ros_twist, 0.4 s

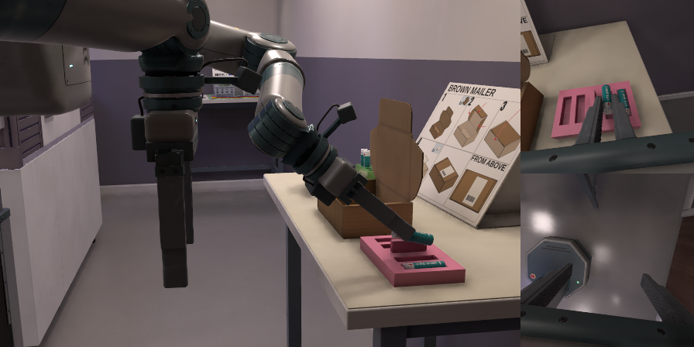R 322 -412 127, 0 0 -100, 0 -100 0, 128. L 654 -185 73, 76 4 -65, 5 -100 0, 17. Base. Camera 375 -1050 350, 6 98 -20, 100 -7 -2

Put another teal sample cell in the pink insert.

right_twist: {linear: {x: 0.000, y: 0.000, z: 0.000}, angular: {x: 0.00, y: 0.00, z: 0.00}}
right_gripper: {position: 0.128}
left_twist: {linear: {x: 0.013, y: -0.004, z: -0.056}, angular: {x: 0.00, y: 0.00, z: 0.00}}
left_gripper: {position: 0.000}
cmd_vel: {linear: {x: 0.000, y: 0.000}, angular: {z: 0.000}}
